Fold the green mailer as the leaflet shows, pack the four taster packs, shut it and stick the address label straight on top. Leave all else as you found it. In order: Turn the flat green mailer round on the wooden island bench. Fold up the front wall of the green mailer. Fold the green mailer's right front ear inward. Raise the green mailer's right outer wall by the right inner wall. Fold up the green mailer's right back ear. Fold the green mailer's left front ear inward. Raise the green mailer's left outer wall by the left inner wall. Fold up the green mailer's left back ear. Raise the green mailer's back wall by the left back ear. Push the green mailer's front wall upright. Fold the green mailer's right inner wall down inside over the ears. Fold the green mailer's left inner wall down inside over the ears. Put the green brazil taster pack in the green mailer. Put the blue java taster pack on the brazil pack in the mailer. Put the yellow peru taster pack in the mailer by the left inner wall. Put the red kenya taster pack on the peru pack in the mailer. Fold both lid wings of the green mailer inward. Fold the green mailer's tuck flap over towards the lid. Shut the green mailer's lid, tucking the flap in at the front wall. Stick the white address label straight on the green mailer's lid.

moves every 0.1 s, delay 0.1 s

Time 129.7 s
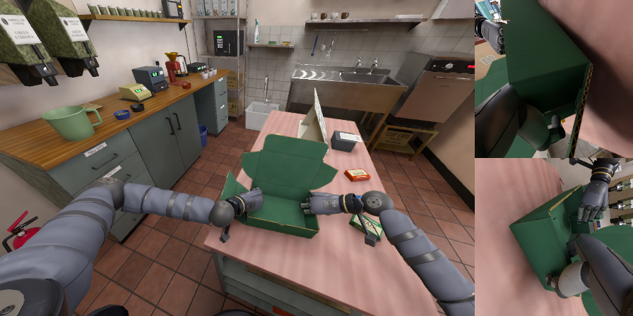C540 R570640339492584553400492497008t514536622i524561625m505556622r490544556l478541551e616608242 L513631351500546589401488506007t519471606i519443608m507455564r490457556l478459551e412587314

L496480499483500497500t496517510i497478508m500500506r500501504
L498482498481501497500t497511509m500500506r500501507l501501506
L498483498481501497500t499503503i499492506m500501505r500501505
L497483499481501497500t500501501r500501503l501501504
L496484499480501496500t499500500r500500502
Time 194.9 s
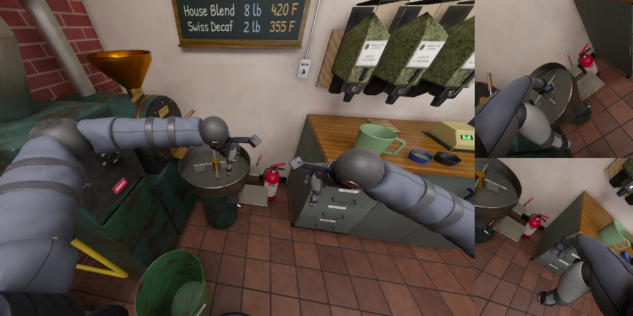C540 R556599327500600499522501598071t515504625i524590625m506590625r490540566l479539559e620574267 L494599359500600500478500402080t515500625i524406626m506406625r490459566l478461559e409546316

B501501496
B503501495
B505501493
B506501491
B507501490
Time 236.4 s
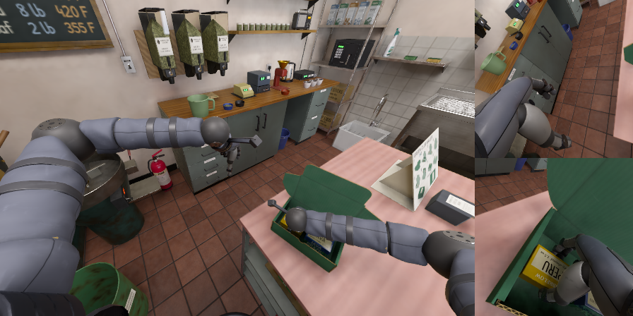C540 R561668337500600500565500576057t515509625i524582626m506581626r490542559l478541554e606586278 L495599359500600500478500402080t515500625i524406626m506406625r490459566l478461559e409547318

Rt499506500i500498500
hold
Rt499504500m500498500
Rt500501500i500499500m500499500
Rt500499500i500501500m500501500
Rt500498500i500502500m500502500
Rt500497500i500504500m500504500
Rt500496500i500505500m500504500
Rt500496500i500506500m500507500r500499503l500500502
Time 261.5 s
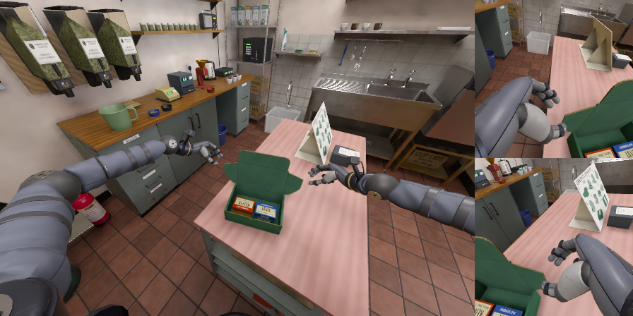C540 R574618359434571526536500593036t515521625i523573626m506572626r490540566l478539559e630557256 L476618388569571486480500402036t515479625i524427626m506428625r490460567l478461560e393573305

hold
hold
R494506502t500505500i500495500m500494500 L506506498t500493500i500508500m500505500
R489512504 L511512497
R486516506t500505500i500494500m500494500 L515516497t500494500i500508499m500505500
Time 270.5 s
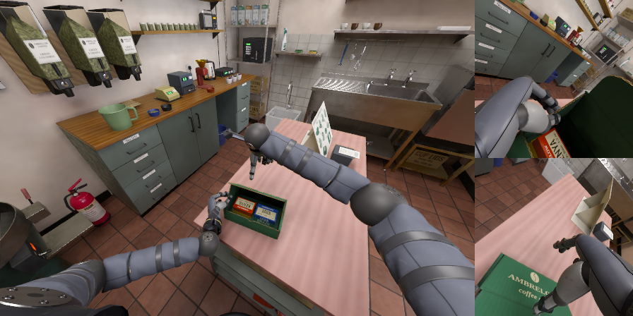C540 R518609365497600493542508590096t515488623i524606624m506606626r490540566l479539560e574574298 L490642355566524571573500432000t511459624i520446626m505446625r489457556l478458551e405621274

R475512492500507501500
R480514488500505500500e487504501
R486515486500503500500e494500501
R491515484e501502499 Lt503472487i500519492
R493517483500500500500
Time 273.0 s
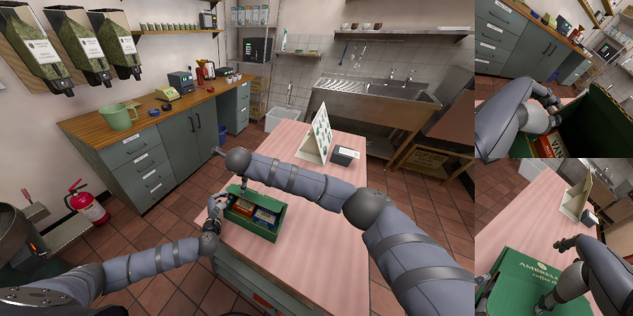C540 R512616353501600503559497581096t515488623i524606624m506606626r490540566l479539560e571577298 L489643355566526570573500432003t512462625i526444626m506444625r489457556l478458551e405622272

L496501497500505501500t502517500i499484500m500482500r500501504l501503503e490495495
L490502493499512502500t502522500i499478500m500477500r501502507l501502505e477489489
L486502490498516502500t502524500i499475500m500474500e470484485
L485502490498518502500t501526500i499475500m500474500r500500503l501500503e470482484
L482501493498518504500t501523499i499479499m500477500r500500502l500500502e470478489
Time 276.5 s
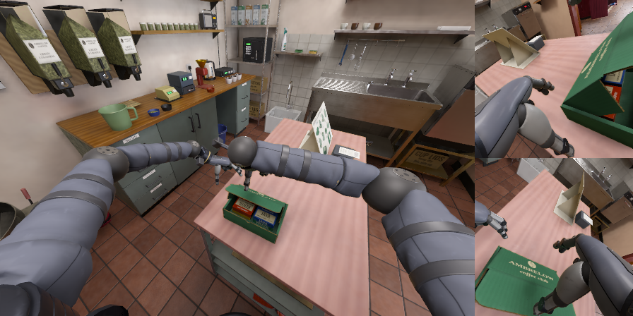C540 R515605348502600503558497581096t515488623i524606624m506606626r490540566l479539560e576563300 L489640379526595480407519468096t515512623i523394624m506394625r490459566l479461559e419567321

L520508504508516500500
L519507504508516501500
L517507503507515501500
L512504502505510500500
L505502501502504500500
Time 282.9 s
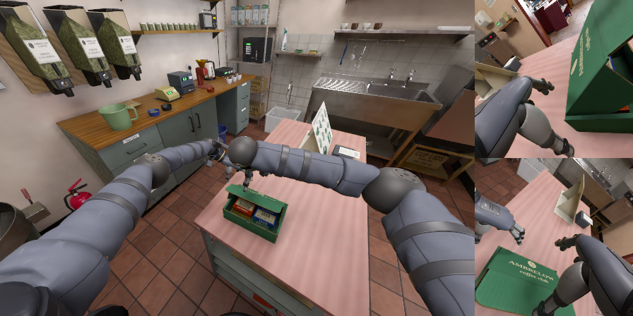C540 R515605348502600503558497581096t515478619i523616620m506613621r490541581l479538568e576563300 L501645382520597488402521504096t515512623i523394624m506394625r490459566l479461559e441575324

Ri499507492m499512491r499564503l491578500
Rt499497495r502530492l494551480
Rr502514492l500519484
Rm500501499r501509495l501506493
Rl501502498
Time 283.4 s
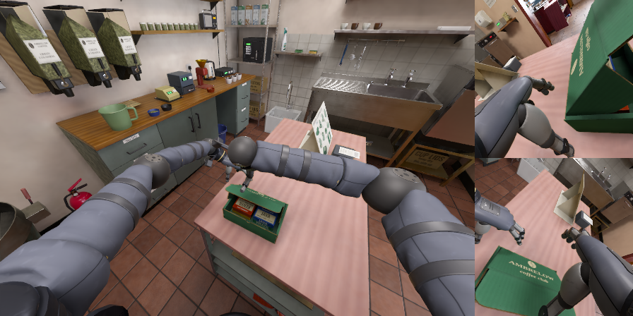C540 R515605348502600503558497581096t515464606i521630607m504630608r487625607l469622586e576563300 L501645382520597488402521504096t515512623i523394624m506394625r490459566l479461559e441575324

Rl500501499
Rl500501499
L501501499
R498505494504500497500e497497501 L505509497
R495511486509500493500e495492502 L511519493
R494515481512500491500e490491503 L516527490
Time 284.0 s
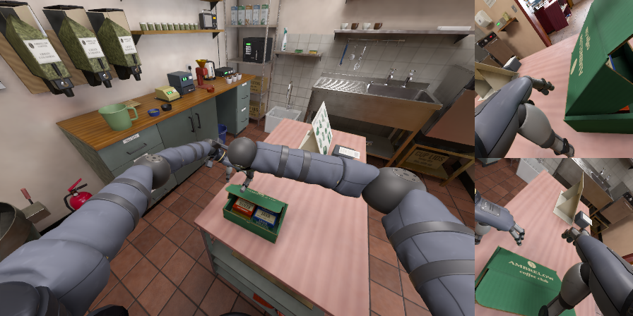C540 R515606347503600505558494581096t515464606i521630607m504631608r487631604l469625583e576563300 L501646382520597488402521504096t515512623i523394624m506394625r490459566l479461559e442576324

R494517480513500491500e484490504 L517529489
R498518488e491497502 L513525489
R504517499500500500500e500503500 L508519488
R508515509495501503500e508505498 L504510492
R509512514494500504500
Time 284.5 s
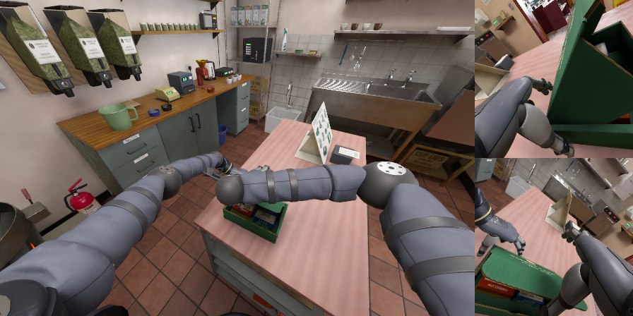C540 R514615341514597520557476579096t515464606i521630607m504631608r487631604l469625583e572560301 L509659376520597488402521504096t515512623i523394624m506394625r490459566l479461559e447584322

R507511514496500503500 Li501501501
R505514510499500501500
R503517506501500499500 Li501502501
R503521504503500498500 Li501504501
R504522505507501495500t501501501 Li502504501
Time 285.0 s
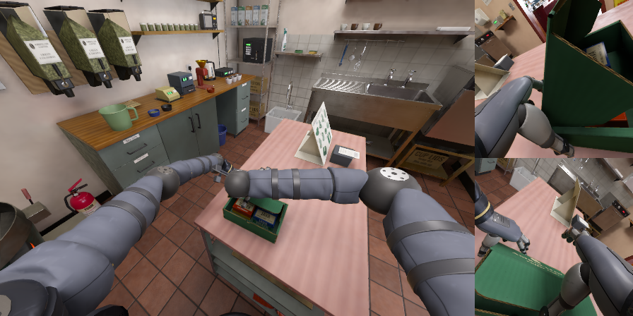C540 R517622347510598514557482580096t514463605i521630607m504631608r487631604l469625583e574564300 L509660376520597488402521504096t515512623i522392623m506394625r490459566l479461559e447584322

R505520508511501492500 L500502499i503504501
R504517508513500490500
R505515509514500490500t501501501 Li503503501
R506514511513500491500 Li503503501
R507514514511500493500e491517498 Li504504501
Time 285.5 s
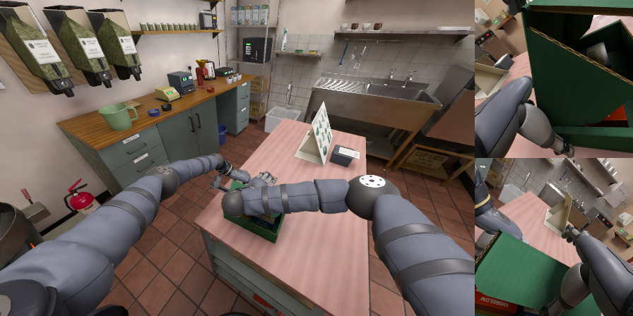C540 R519631350522592531554461575096t515463606i521630607m504631608r487631604l469625583e569570300 L509660375520597488402521503096t515512623i522394624m506394625r490459566l479461559e446584322

R506509511507500495500t501501501e495514498 Li504505502
Rt502501501e498507499 Li503507502
Li502508502
R500500500 Li502508502
Li502509503
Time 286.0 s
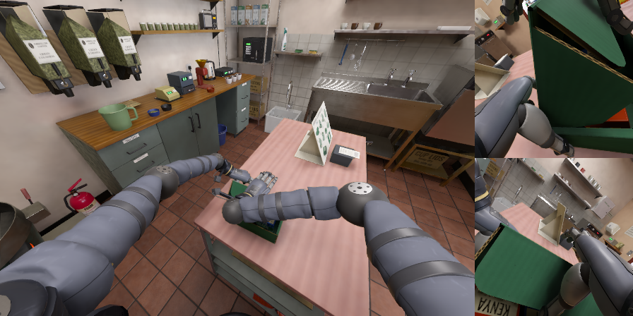C540 R521635354529587541551450570096t515464606i521630607m504631608r487631604l469625583e567574300 L509660375521597488402521503096t515512623i524397625m506394625r490459566l479461559e446584322

hold
Li502510502
hold
Lt501500500
Rt500501501 Li502508502
Lt500499500
Li501510502
Li501509502
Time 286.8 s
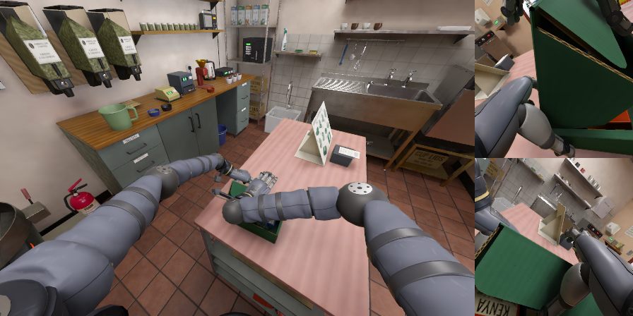C540 R521635354529587541551450570096t515464606i521630607m504631608r487631604l469625583e567574300 L509659375521597488402522503096t515512623i524401626m506394625r490459566l479461559e446584322

Lt500499500
hold
hold
Lt500499500
Lt500497500
hold
Lt500497501
Lt500497501
Rt500501500
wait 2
Rt500501501
Lt500498500
hold
Rt500501501
hold
Li500508501
hold
Li500508502
Li501510502
Ri500497503m500496503r500496503l501497504 Li501509502
R499498498498500501500i500488510m500488510r500488510l503490511 Li501508501
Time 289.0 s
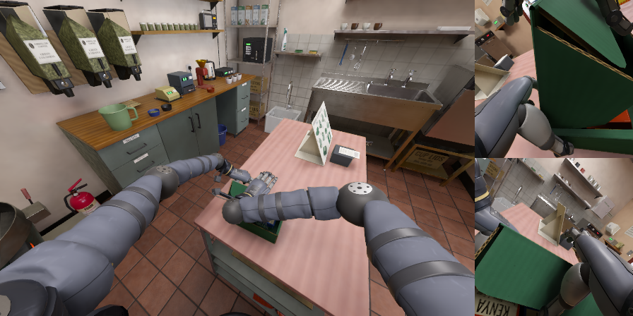C540 R521635354529587541551450570096t515464606i521630607m504631608r487631604l469625583e567574300 L509659375521597488402521503096t515509623i523401626m506394625r490459566l479461559e446584322

R497496494497500502500m500488510r500488510l502490511 Li501508502
R496494493497500503500i500488509m500488509r500488509l501489510
R496494493496500503500i500488508m500487508r500487508l500488509 Lt501499501i501507502
R496493493496500503500i500488507m500487506r500487506l500489508
R496493492496500503500i500487506m500487504r500487504l501490506
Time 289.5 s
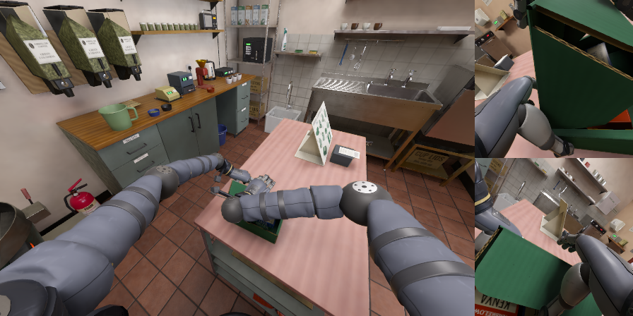C540 R519632351525590536552456573096t515464606i521614620m504614622r488614618l472610598e568573300 L509659375521597488402521504096t515510623i523401626m506394625r490459566l479461559e446584322

R496492492495500503500i500487503m500489501r500489501l501492505
R496492492495500503500i500490501m500494500r500494500l501494503
R496491493495500503500i500495500m500495500r500495500l500497502 Li501506501
R497490494495500503500t500502501i500501500m500499500r500495500l500496502
R498489495495500504500t500506505i500497501m500497501r500497500l500498501 Li501505501
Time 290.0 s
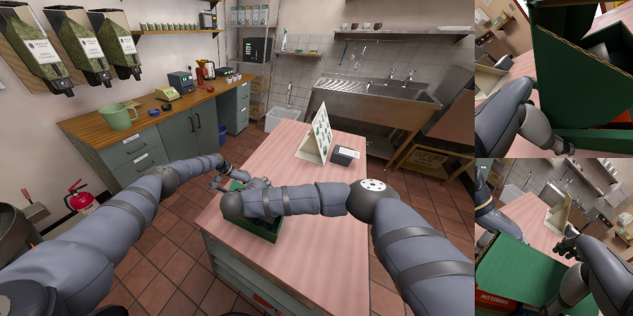C540 R517628347520594528555466576096t515464607i521596625m504598625r488598621l472598606e570572300 L509659375521597488402521504096t516510623i523402626m506394625r490459566l479461559e446584322

R499488496496500504500t500507505i500496501e507492500 Lt500498500
R499488497495500504500t500500501i500499500m500498500e506492500 Lt499498500
R499488498495500503500t500504504i500500499e505493500 Lt499498500
R499489498495500503500t500506505e505493500 Li501505501
R499488498495500504500
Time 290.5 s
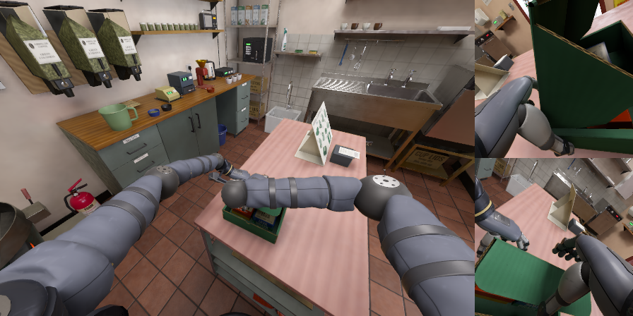C540 R516622344513597519557477579096t515469611i521594626m504595625r488595621l472596607e574568300 L509660375520597488402521504096t516509623i523401626m506394625r490459566l479461559e446584322

R500489499495500504500t500505502
R502491500495500504500t500509505 Lt499498500
R504496502494500504500t500509505
R505500504494500504500t500506503
R506503505495500504500t500505502
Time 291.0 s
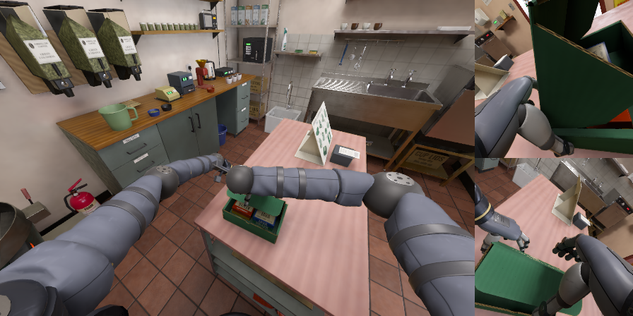C540 R516617344506599510558489581096t515482620i521594625m504595625r488595621l472596607e577566299 L509660375520597488402521504096t515509623i523401626m506394625r490459566l479461559e446584322

R506503504495500503500t500512503 Li501506501
R503501502497500502500
R501500501t500509502 Lt500499500
Rt500510502i500497501m500498500 Li500506501
Rt500503500i500501500m499500500
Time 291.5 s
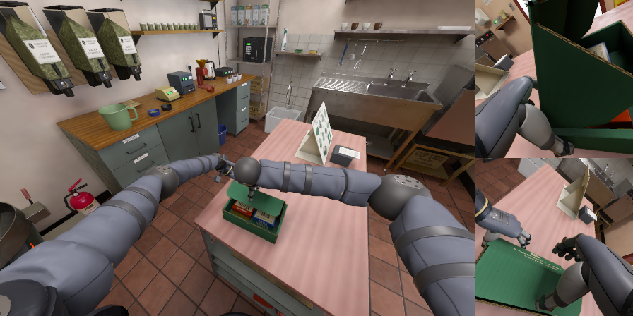C540 R518618345501600503558497581084t515496624i521594625m504595625r488595621l472596607e580567298 L509660375521597488402521504096t515509623i523402626m506394625r490459566l479461559e446584322

Rt500501500
Rm500501500
hold
hold
hold
hold
hold
hold
Lt499498500
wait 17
Li501506501
hold
hold
R499509498
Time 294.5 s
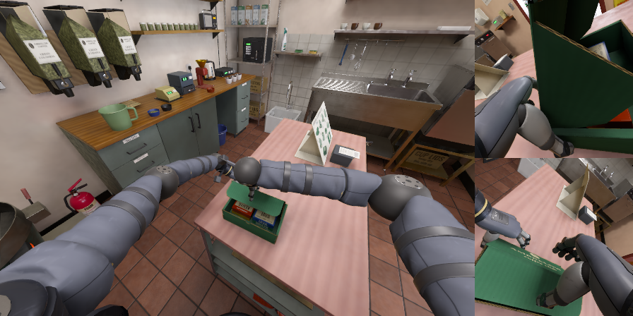C540 R518618345501600503558497581080t515499625i521595625m504595625r488595621l472596607e580567298 L509660375520597488402521504095t516509622i523404626m506394625r490459566l479461559e446584322

R498518497500499500500
R497522494
R496521493
R496522493e497509499
R497522495501500499500
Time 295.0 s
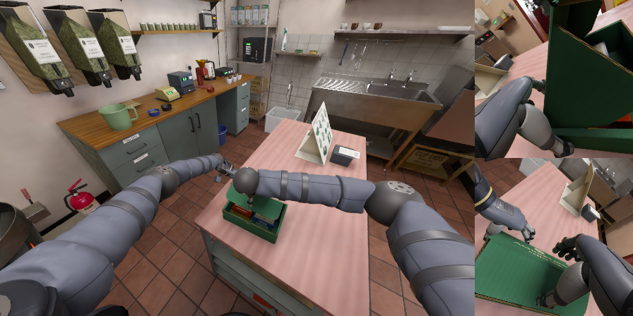C540 R517627343501600503557497582081t515499625i521595625m504595625r488595621l472596607e579572297 L509660375520597488402521504095t516509622i523404626m506394625r490459566l479461559e446584322

R500521500502500499500
R502522504502500499500
R503523505502500498500
R502522504503500497500t501502500
R500522500507500495500t501503500
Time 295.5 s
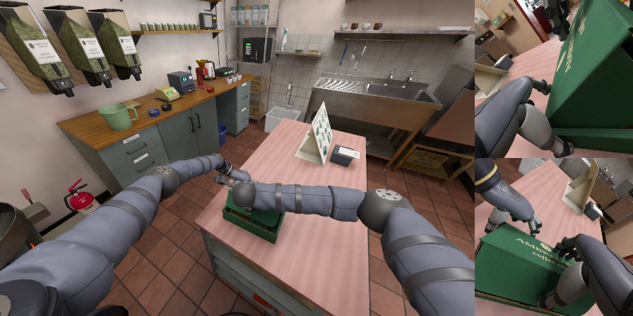C540 R517638343503600505557494582083t514497624i521595625m504595625r488595621l472596607e577577297 L509660375520597488402521504095t516509622i523404626m506394625r490459566l479461559e446584322

R497520495511500493500t501504500e486509501
R495518493511500492500t501505500
R495515494509500494500t501505500
R497510496506500496500t501505500m500499500
Ri500499500m500497500
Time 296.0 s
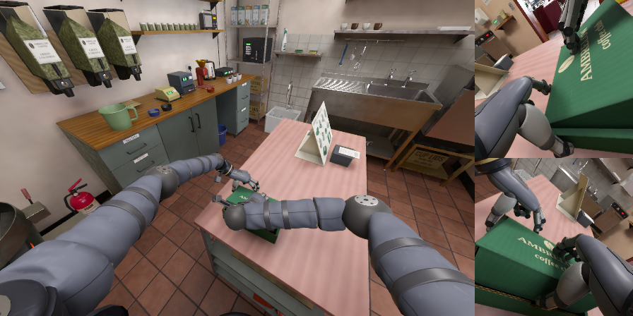C540 R516648342514597521555475579082t515499624i521595625m504597625r488595621l472596607e571583297 L509660375520597488402521504095t515509622i523404626m506394625r490459566l479461559e446584322

Rt501503501
Ri500498501m500495501
Ri500498501
Rt501503501i501497501 Lt500499500
Rm500495500
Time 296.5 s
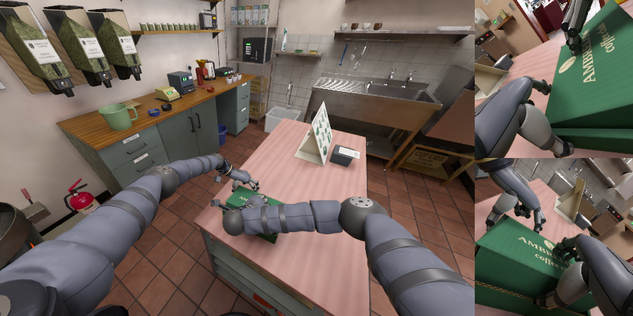C540 R516649341516596523555472579082t515499624i521595626m504597626r488595621l472596607e570583297 L509660375520597488402521504096t516509622i523404626m506394625r490459566l479461559e446584322

Rm500494500
Rt501505501i500499500m500498500r500496500l500497501
Rt500509501i499497500
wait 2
Rt500506500r500498500
Rm500497500
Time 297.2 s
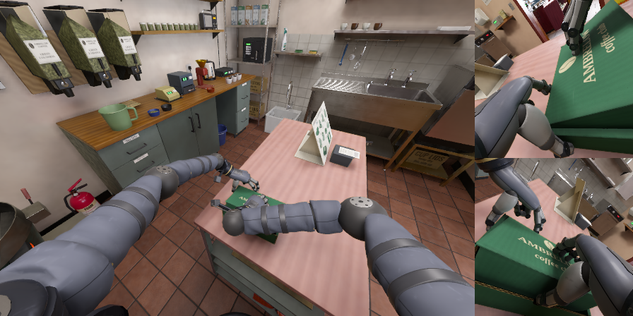C540 R516649341516596523555472579080t515501625i521595625m504597625r488592621l472592608e570583296 L509660375520597488402521504096t516509622i523404626m506394625r490459566l479461559e446584322

hold
Li502505501
Ri501497501m500498501
Ri501498501 Lt501499500
Rt500503500m500499500
Rt500502501i500499500
Rt500503501i500498500m500498500 Lt500498501
Li500505502
Rt501508500i500497500 Lt500498501
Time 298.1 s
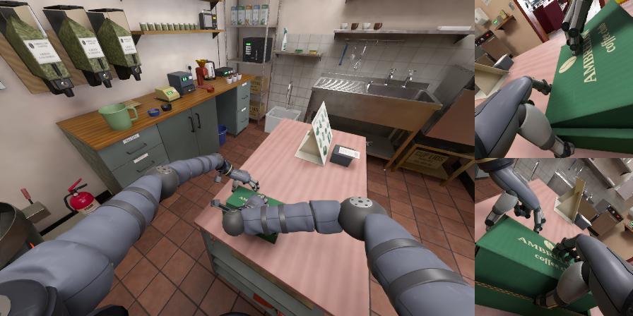C540 R516649341516596524555472579081t514499625i521595626m504597625r488592621l472592608e569584296 L509660375520597488402521504096t516510622i524404626m506394625r490459566l479461559e446584322

hold
Rt501507500
Rr500498501 Li501505501
Rt500505501 Li501504500
Li501503500
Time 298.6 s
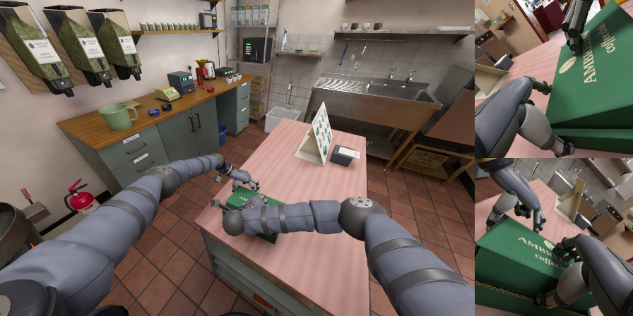C540 R516649341516596524555471579079t515501624i521595625m504597625r488592622l472592608e570584297 L509660375520597488402521504096t516510623i523402627m506394625r490459566l479461559e446584322

Rt500504501r500499500 Li501502500
Rt500503500i500499500m500499500 Li501503501
Rt500504500i500498501m500498500 Li500504501
Rt501506500i500496501m500497500
Li501504501
hold
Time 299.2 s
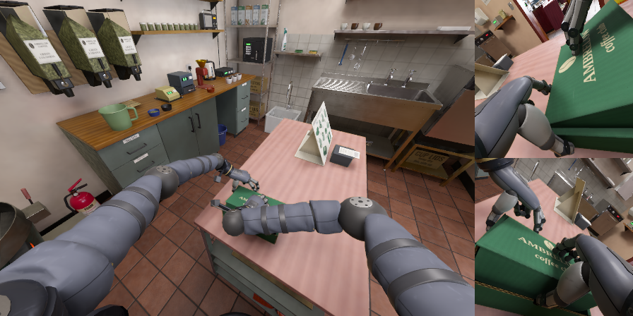C540 R516649341516596524555472579080t515501624i521595626m504596625r488592622l472592608e570584297 L509660375520597488402521504096t516509623i523402626m506394625r490459566l479461559e446584322

Rt500504500i500498500m500498500
Rt500503500
R499497497496499503500t500502500i500499500m500499500
R498491492492497505500t500502500r499500500
R496485488488495507500i500499500 Li500503501
R496481485486494509500t499502500 Lt499500501i500496499
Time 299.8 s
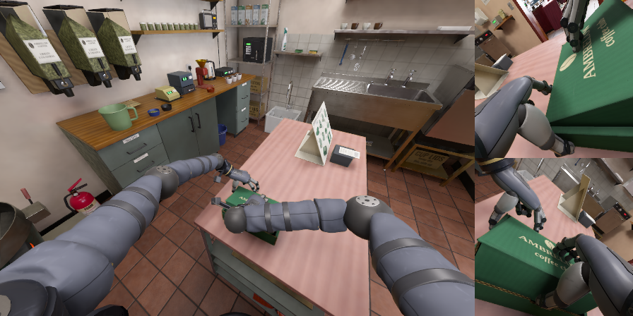C540 R515646339511598517553480582081t515500624i521596625m504597625r487593622l472592608e572582296 L509660375520597488402520504094t517509623i524405627m506394625r490459566l479461559e446584322

R496481485486494509500t500498500m500498500r501502500l500502499 Lt499502501i500491498
R496482486486494508500 Lt499503500i500491497
R495491488488495507500e512493498 Li500494498
R496505490491497506500r500501500 Lt499501499
R496514493494499504500 L498497503t500501500
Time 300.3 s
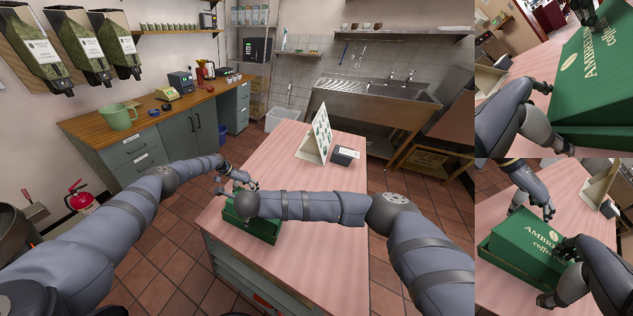C540 R513639331496600493546508589081t515499624i521595625m503596625r488594622l472594607e581578295 L509660375520597488402521504096t515511623i524398625m506394625r490459566l479461559e446584322

R497518494496500502500 L495491508t500501500
R497517495497500501500 L492480512500499500500
R498516497m501496501 L488471511
R499515497 L485465510
R499515497m501496501 L484463509
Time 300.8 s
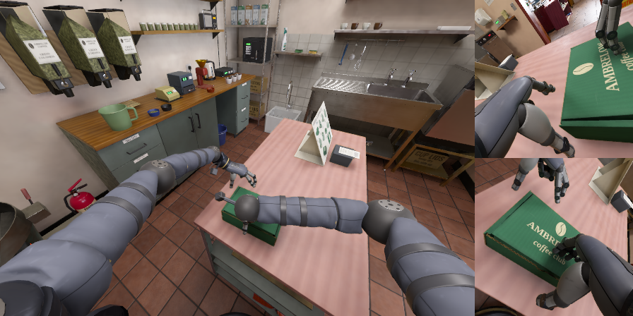C540 R511648328494599488545514588081t515499624i521595625m504596625r488595622l472594607e581583294 L504651380520597488402520503096t515513623i524398625m506394625r490459566l479461559e444580323

R499512498 L485466508
L488473507
R500499499 L493483505
R500487499e503491503
R500476501e504486504
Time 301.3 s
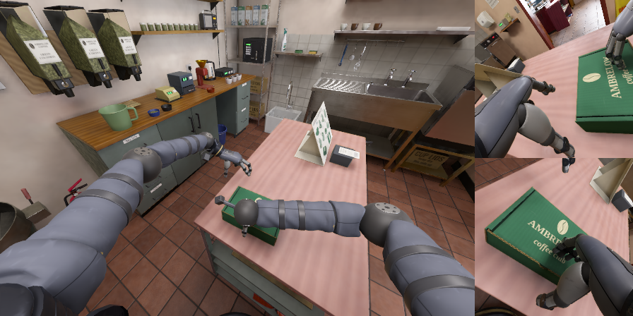C540 R511650327494599488545514588080t515499624i521595625m505593626r488595622l472594607e580585293 L498637383520597489402520503096t515512623i524398625m506394625r490459566l479461559e436570325

R500471501m500501499e504485504 L500499500
R500477499e502488503
hold
R500498500m499501500
L500501500
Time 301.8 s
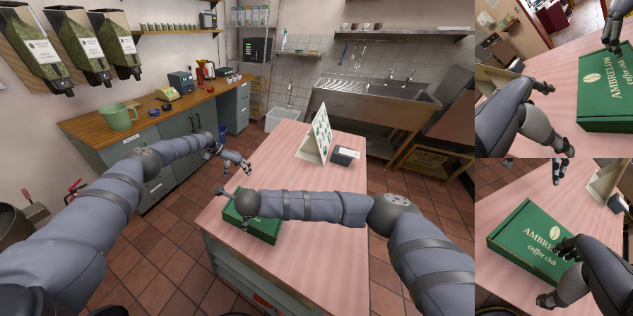C540 R511639328493599488545514588080t515499624i521595625m505594625r488595622l472594607e582578295 L498636383520597488402521503096t515512623i524398625m506394625r490459566l479461559e436570325

hold
hold
Le497507498
Le496513496
Le497514496
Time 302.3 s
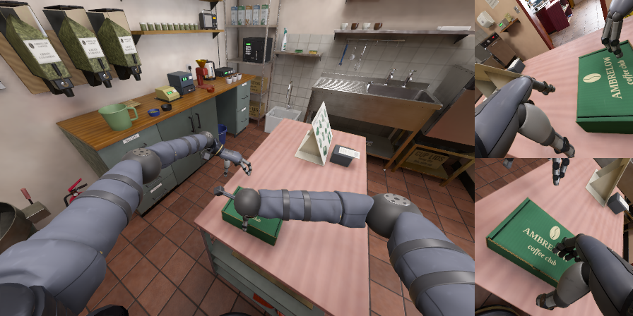C540 R511639328493599488545514588080t515499624i521595625m504594625r488595622l472594607e582579295 L498636383520597488402521503096t515512623i524398625m506394625r490459566l479461559e436571325

Le499512497
Le500513497
Le500513496
Le501513496
Le502513496
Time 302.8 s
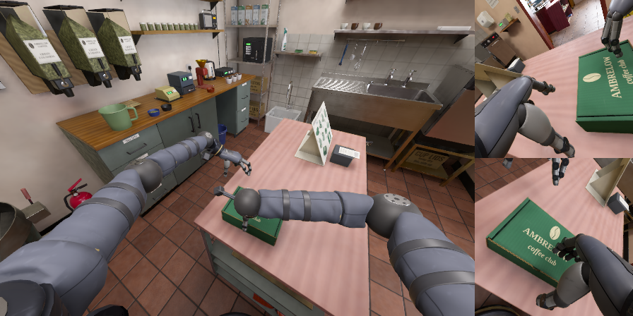C540 R511639328493599488545514588080t515499624i521595625m504594625r488595622l472594607e582579295 L498636383520597488402521503096t515512623i524398625m506394625r490459566l479461559e435578323

Le504513496
Le504512496
Le506512496
Le507512496
Le507511496
